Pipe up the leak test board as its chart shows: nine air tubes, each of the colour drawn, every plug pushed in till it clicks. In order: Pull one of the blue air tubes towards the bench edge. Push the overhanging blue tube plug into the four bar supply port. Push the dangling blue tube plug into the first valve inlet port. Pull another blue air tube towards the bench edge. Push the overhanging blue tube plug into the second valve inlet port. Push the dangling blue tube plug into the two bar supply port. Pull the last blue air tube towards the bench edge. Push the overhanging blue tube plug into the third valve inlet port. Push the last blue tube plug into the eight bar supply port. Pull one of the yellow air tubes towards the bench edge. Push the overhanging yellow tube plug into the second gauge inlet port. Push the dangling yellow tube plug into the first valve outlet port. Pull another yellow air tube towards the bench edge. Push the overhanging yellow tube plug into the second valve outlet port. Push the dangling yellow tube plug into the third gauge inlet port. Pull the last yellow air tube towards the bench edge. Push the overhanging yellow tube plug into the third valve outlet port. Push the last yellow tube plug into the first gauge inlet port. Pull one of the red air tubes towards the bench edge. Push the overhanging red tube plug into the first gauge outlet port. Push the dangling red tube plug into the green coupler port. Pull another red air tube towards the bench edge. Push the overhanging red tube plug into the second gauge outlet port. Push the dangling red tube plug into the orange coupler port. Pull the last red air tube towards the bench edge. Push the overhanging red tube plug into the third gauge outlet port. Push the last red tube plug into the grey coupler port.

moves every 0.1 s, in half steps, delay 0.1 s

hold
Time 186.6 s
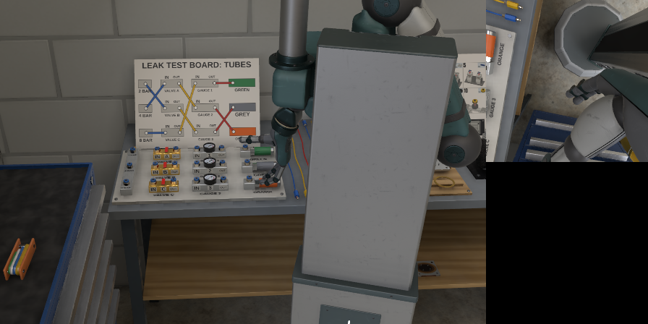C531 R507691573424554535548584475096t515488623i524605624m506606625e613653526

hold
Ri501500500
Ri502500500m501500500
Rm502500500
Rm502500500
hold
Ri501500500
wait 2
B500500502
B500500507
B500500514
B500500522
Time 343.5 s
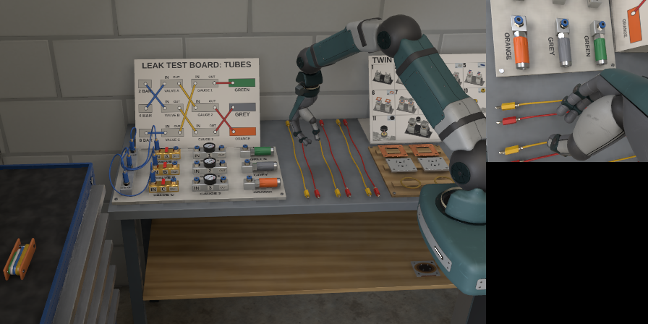C531 R550717638544580459442560555026t515526624i523567626m507567625e587616581

R494606499
R496586498
R498562499
R498542499
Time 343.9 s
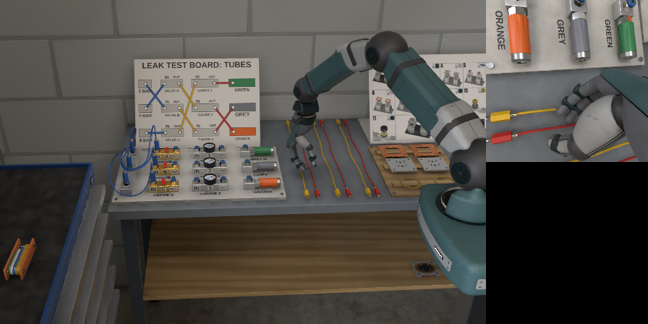C531 R549737637544580459442560555026t515526624i523567626m507567625e584626586

R499530497
R500518484500500500500
R501506469
R503504449i501501500
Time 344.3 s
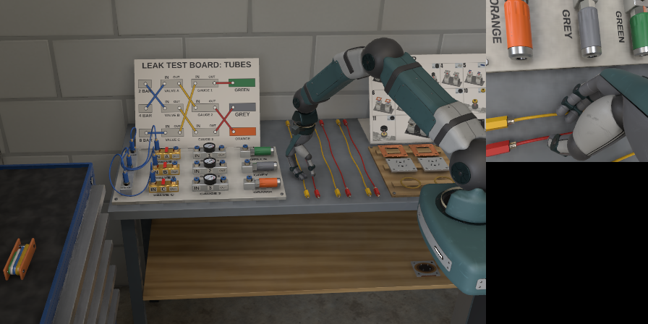C531 R549742637544580459442560555025t515526624i523566625m507566625e583628586

R504504438
R505504432i501502500m500502501
R504502431
R504502431i501503500m500503501
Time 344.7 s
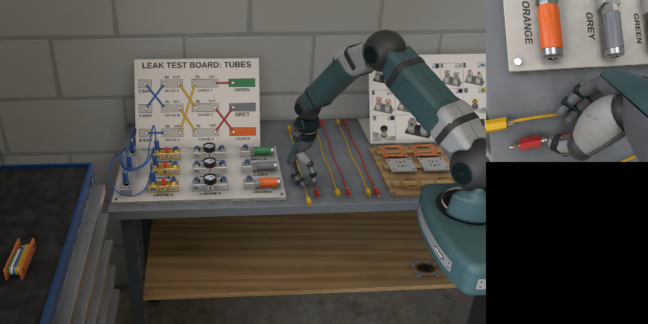C531 R549742624543580459442559555025t515526624i523566625m507566625e582620580

R505504434i501503501
R503504440m500503501
R504500452m500503501
R503486470m500504501
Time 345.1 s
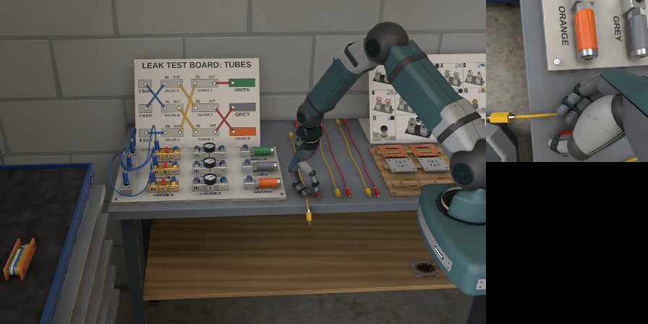C531 R550742614543581459441559555025t515526624i524567625m506566625e581615577

R503468486
R499454493504494502500m500501500
R494454490508486507500i500499500m500498500
R492468482515480510500
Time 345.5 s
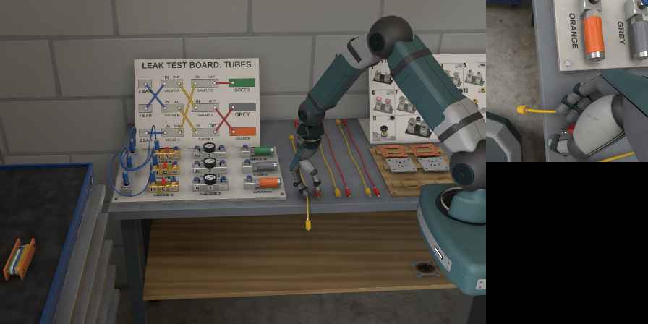C531 R550737610543581460440559555028t515526624i524569626m506570626e583610573

R489486478518476512500
R490500476520472513500
R490504476520472513500
R488504475520472513500
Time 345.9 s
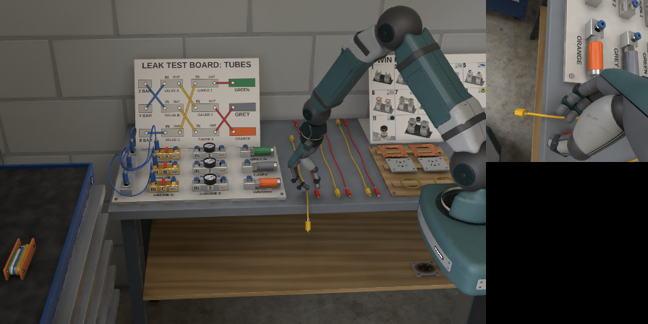C531 R548733606541588478427547550027t515526624i524568626m506568626e585603566

R488504475521472512500
R490506476521472512500
R490506476523474513500
R490506476523474513500
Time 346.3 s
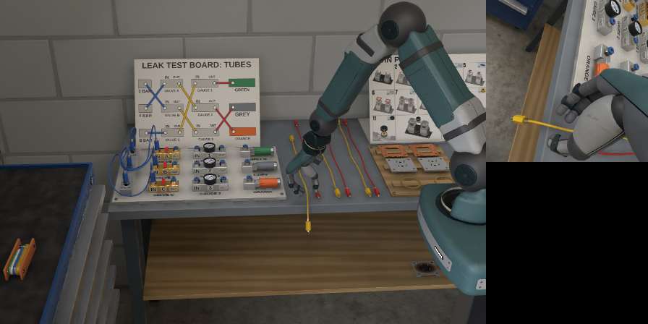C531 R546734602536593499415533540027t515526624i524568626m506567626e585600562

R490504476522476510500
R493504480518480508500
R494504485512486507500
R496504491507492504500
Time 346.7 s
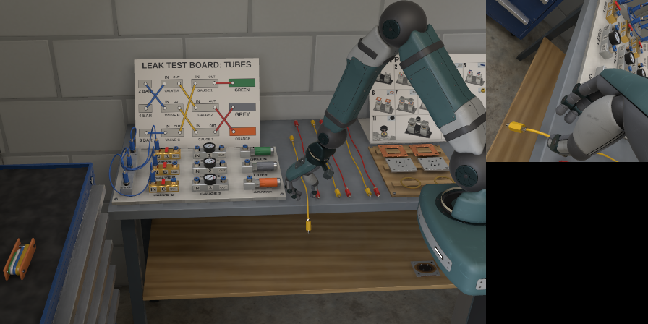C531 R544735599527594519407521529027t515526624i524568626m506567626e584599559

hold
hold
hold
R502520492501498498500
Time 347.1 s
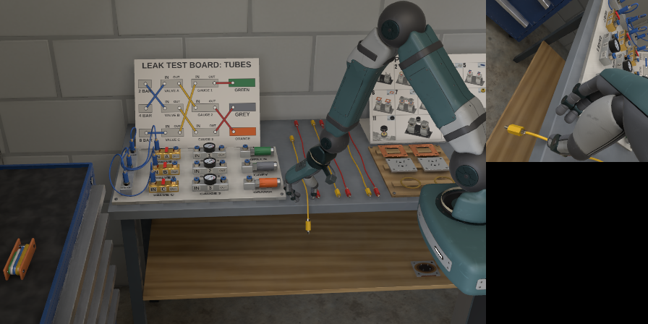C531 R543736598525594523405519526027t515526624i524568626m506567626e584599559

R502542483501494498500
R504568480501492498500
R508580482501494498500
R513576493
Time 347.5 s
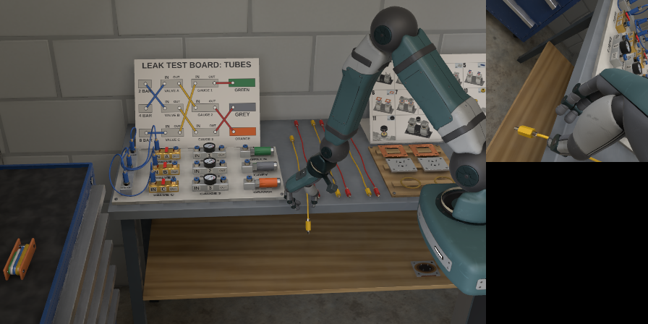C531 R544746595525594524405520523027t515526624i524568626m506567626e577607563

R513562505500502500500
R512546511500504500500
R510536510
R506520506502502501500
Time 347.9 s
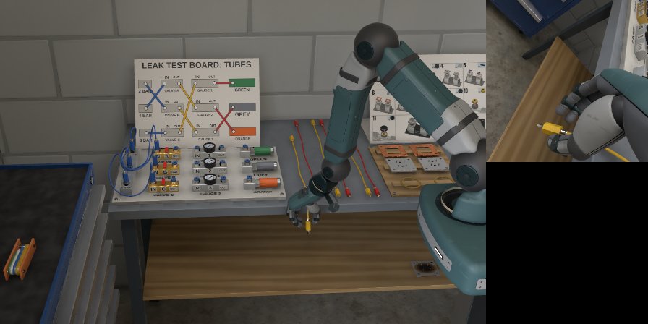C531 R546758596526593524405520524027t515526624i524568626m506567626e573616569

R502508501
hold
hold
hold
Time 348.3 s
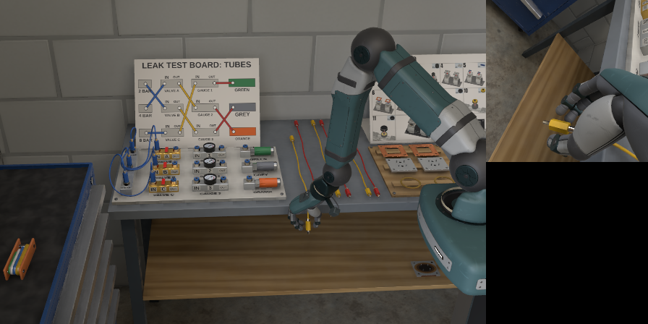C531 R547760596526593525405520525027t515526624i524568626m506567626e573617570

R500498500t500504500i499493499m500494499
hold
Ri500494500m500494500
Rt500504500i500496500m500495500
Ri500496500m500495500
